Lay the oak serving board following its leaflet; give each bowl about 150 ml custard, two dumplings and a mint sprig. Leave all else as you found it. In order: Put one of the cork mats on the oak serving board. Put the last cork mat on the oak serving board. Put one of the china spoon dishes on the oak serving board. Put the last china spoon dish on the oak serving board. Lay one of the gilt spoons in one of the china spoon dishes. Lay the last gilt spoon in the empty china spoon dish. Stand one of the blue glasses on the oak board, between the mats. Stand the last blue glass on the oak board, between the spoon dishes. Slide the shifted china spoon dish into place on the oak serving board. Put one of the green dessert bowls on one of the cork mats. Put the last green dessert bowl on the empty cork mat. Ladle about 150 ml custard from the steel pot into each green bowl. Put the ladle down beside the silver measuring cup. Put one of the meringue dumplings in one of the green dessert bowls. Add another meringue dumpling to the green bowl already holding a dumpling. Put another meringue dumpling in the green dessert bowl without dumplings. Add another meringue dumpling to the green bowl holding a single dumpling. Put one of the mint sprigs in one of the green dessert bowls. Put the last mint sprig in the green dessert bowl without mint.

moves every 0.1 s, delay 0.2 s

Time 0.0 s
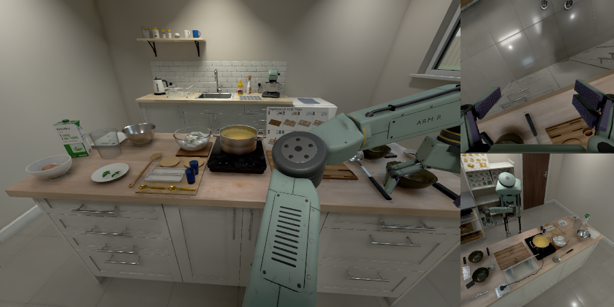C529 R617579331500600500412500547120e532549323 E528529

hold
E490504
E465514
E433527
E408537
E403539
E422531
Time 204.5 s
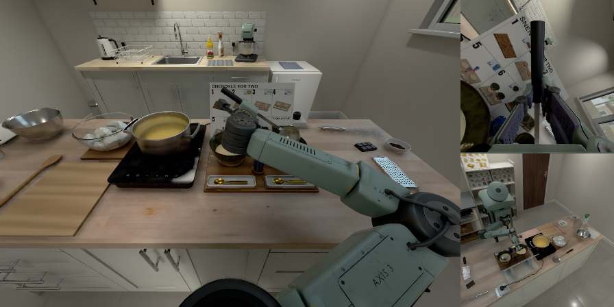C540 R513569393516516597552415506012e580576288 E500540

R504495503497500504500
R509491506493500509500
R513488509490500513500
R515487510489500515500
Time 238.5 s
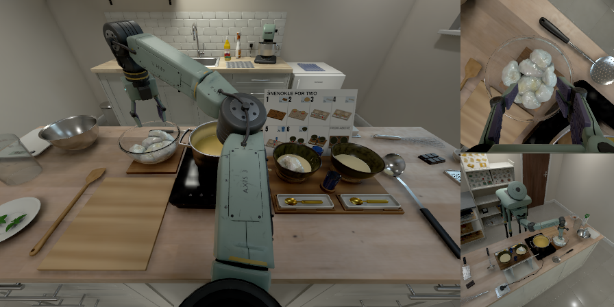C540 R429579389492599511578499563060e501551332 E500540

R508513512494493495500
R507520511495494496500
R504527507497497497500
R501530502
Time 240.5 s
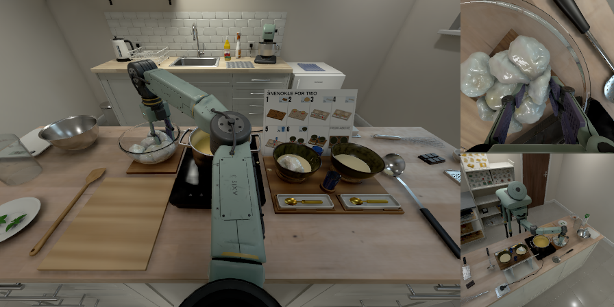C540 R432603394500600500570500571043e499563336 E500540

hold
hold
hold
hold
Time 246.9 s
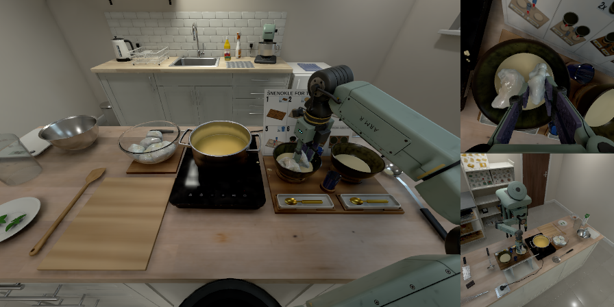C540 R560597359506599512593490535031e583559268 E500540

R500486500
R500481500
R500484500
R500489500
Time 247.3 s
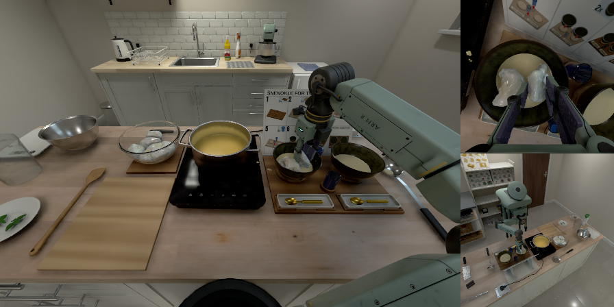C540 R560594359506599513593490535031e582557268 E500540

R500493500
R500496500
hold
hold
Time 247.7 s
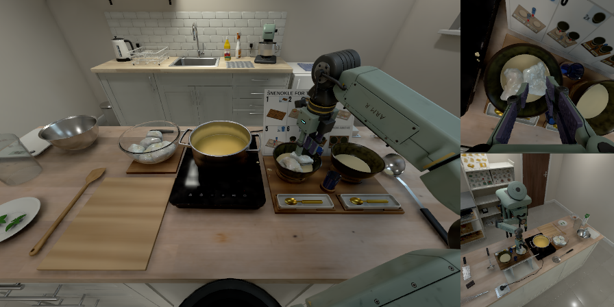C540 R560589359506599512593490535031e582555269 E500540

hold
R495490500500500500540
R487479502500500501540
R471474506501499501540
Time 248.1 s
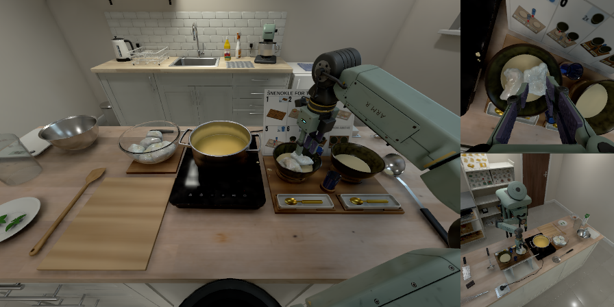C540 R560589359506599512593490535031e581555269 E500540

R458477510502499502540
R448481513502498502540
R446486513502498502540
R444491514503498503540
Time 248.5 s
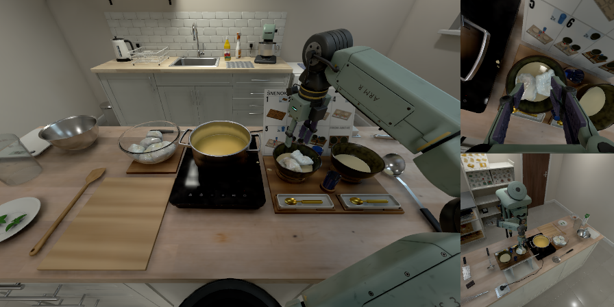C540 R547579362504599514593491536058e577549276 E500540

R444494514503498503540
R444496514503497504532
R444496513503497504500
R444497513503498504500e482507535
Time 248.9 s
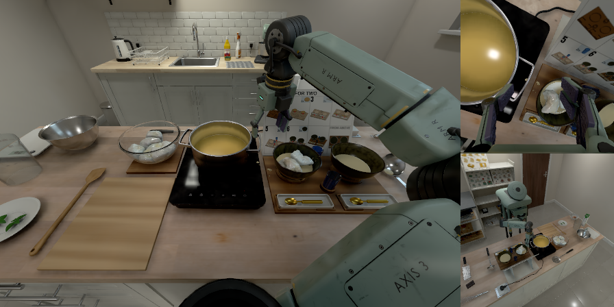C540 R524576368501598518592493538093e570545287 E500540

R444497514503498503500e480509537
R443499515503497503500e476504534
R444498514503497503500
R444498513504498504500e473504530
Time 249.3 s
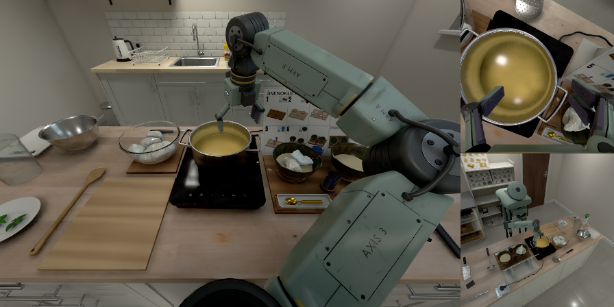C540 R500574373495598521591495541112e561546301 E500540

R443498513504498504500e470510534
R444499514503498504500e468507531
R445499514503498503500e465499525
R444498513503498503500e463497522
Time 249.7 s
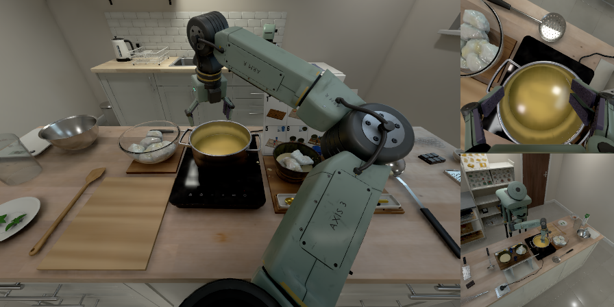C540 R477573379490596525590498544112e548547314 E500540

R445499513503498503500e462504524
R448498513503498503500e461510525
R457500511503498502500e467508518
R467499508
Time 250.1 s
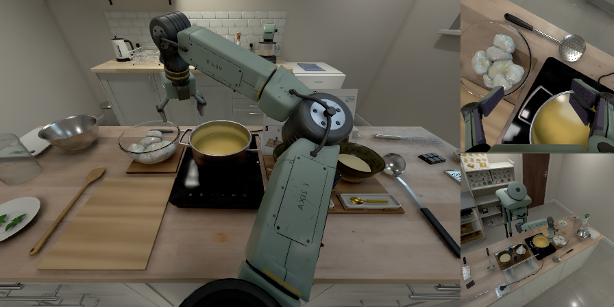C540 R454573385486595528589499547112e532549324 E500540

R477499506
R487499504501500501500
R492500502
R497500501
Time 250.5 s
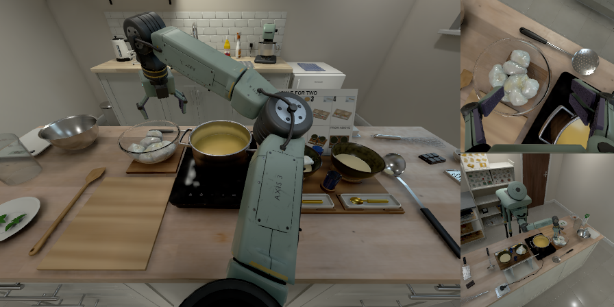C540 R441572388484594529588500548112e523549328 E500540

R498500500
R499500501
R499500500
hold
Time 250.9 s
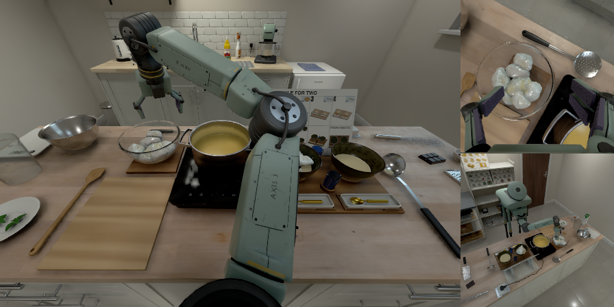C540 R439572388484594530588500548112e522549328 E500540

hold
hold
R492501496
R483503491
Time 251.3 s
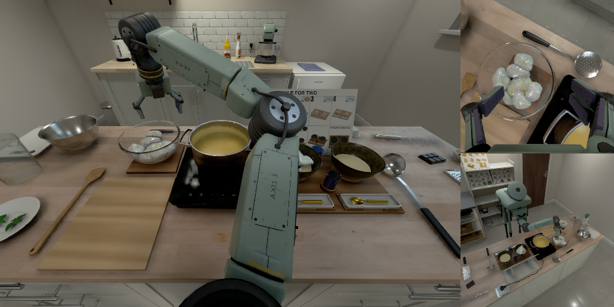C540 R439572388484594530588500548112e522549328 E500540

R475504487
R474505486
R476504486
R480504489
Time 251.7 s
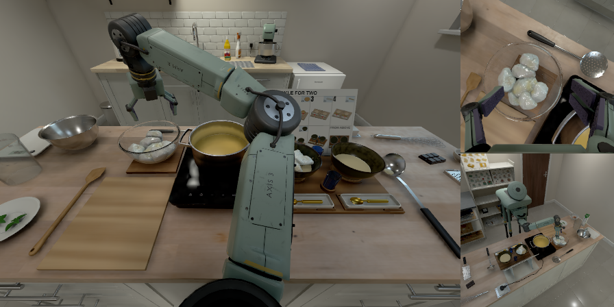C540 R432573384484594530588500548112e517548329 E500540

R486503492
R490502495
R495501497
R497500499
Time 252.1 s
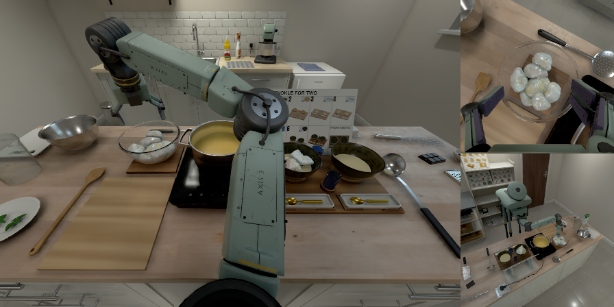C540 R424575380484594530588500548112e513547330 E500540

R498500499
hold
hold
hold
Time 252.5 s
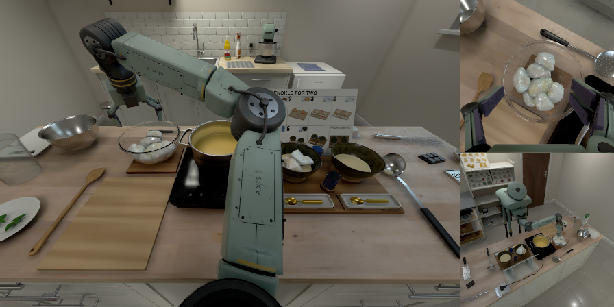C540 R423575380484594530588500548112e512547330 E500540

R499504507498505500466
R498508514497510501500
R496512519496514501500
R496513521495515501500
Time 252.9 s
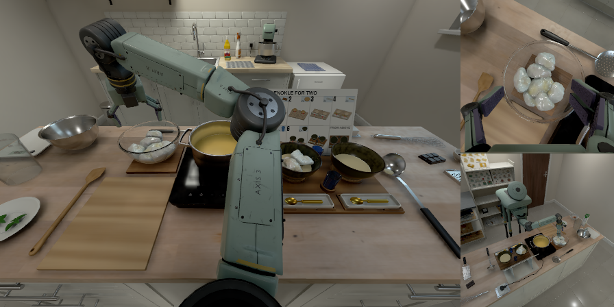C540 R423576381485594529590501544110e510548330 E500540

R496513521495516500500
R497514521495516500500
R496519519497514501500
R497524515498510501500
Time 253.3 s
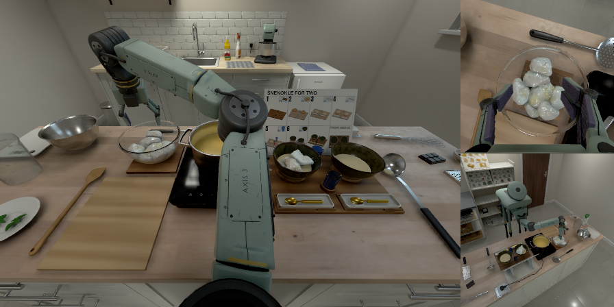C540 R421581390490596525597504523078e501550332 E500540

R498529509499506500500
R498530505
R498529504500500500500
R499525505
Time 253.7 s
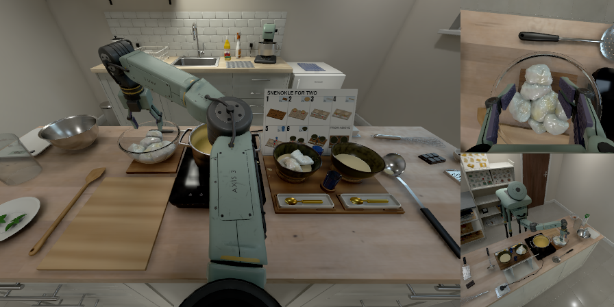C540 R420592395493597523599505510078e498555334 E500540

R499520504
R499516504
R500513503
R500511503
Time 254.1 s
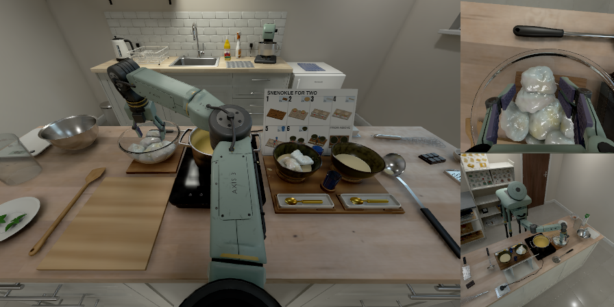C540 R419601397492597523599505511078e499560335 E500540

R500509502
R500506502
hold
hold
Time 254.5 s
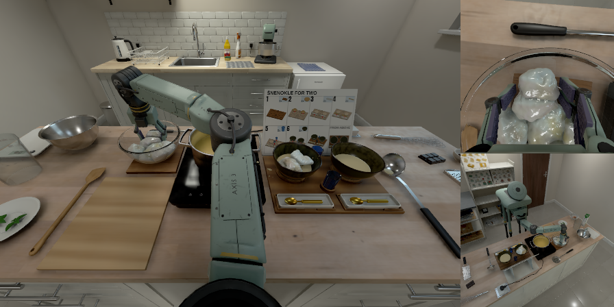C540 R419605398492597523599506511077e499561336 E500540

hold
hold
R500502501500501500464
hold
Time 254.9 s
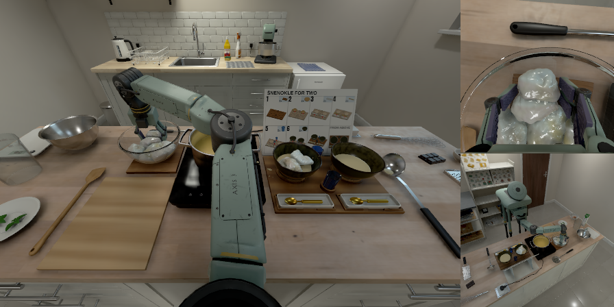C540 R419605398492597523599506511077e500561336 E500540

hold
R500500501500500499500
R500500500
hold
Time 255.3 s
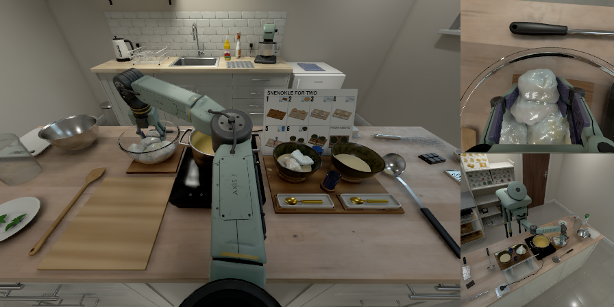C540 R419606398492597523599506510058e499562336 E500540

hold
R500500500
R500496499
R500490499
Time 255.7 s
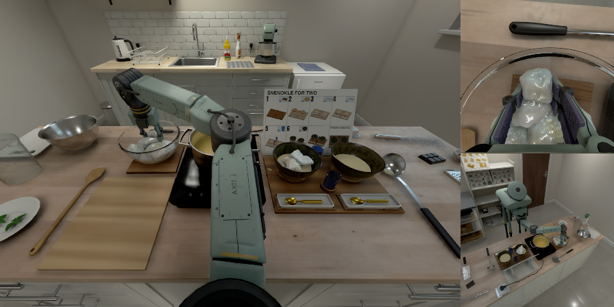C540 R419606398492597523599505511043e499561336 E500540

R500484498
R500479498
R501473498
R501467498
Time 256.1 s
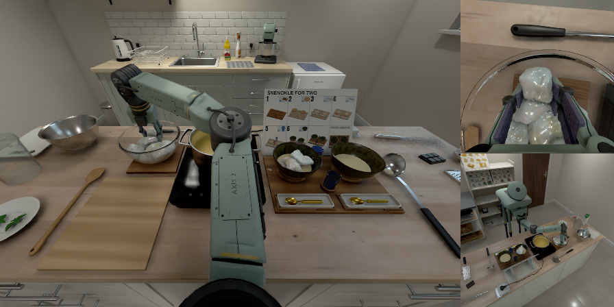C540 R420601397492597523599505511042e499559335 E500540

R500464498
R500466499
R501472500
R500481499
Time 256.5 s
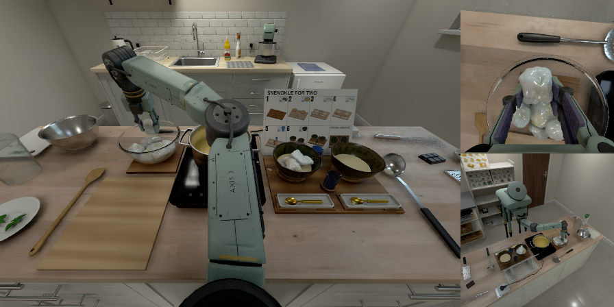C540 R420588397492597523599505511042e496552333 E500540

R500488499
R500493500
R500496500
R500499500
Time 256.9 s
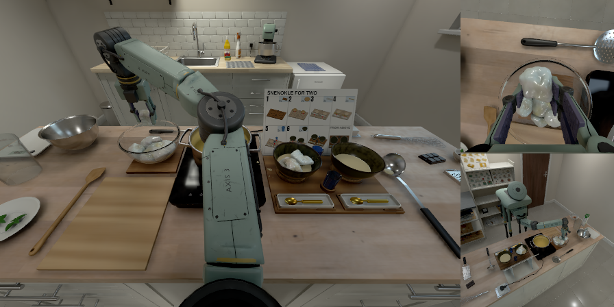C540 R420580396492597523599505511042e494550332 E500540

hold
hold
R507494499
R516487497
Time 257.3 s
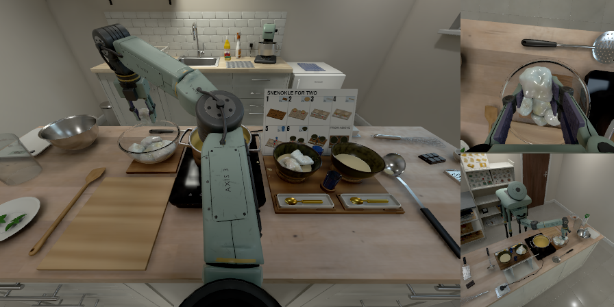C540 R420580396492597523599505511042e493549332 E500540

R530482494
R541483492499500500500e537494497
R550484490498500500500
R554486489497500499500
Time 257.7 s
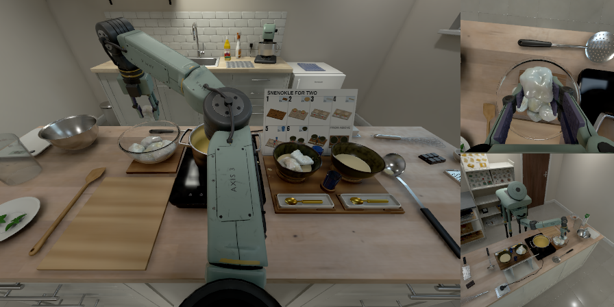C540 R428575395492597523599505511042e504547330 E500540

R555489488
R556490488497500499500
R557492488497500499500
R556493489497500499500
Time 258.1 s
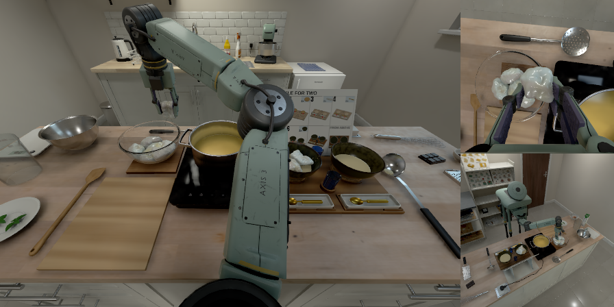C540 R450570390493598521599505511042e523545326 E500540

R556495488497500499500
R556496488497500499500
R558497488497500499500e537506482
R557498488497500499500
